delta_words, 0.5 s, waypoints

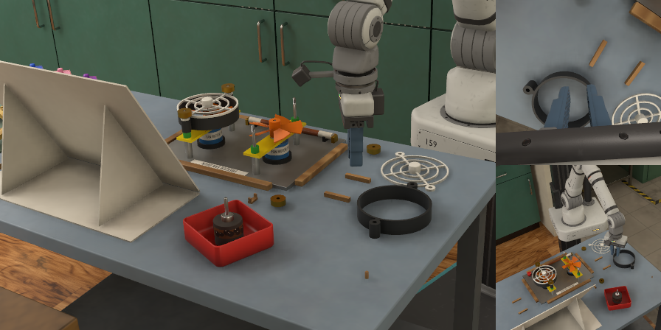R 139 596 1220, -1 100 0, 2 0 100, 20. Base. Camera 699, -3 44 90, 100 7 0

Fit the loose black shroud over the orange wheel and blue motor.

R right 57 down 40 near 89 tipaway 0 B500500500
